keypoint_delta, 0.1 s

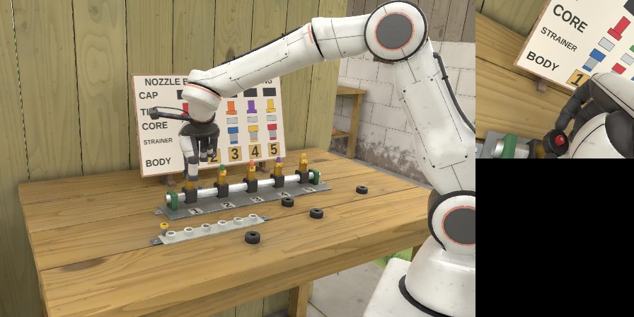R -111 378 1061, 2 100 2, -19 -2 98, 22, tips 23 36 154, 24 96 157, 9 62 104, -14 57 90, -30 56 81. Base. Camera 467, 1 29 96, 100 -5 0

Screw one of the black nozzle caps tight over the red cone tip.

R503500500503500510482500493t499500500i500500500m500500501r500500503l500500502 B500500500
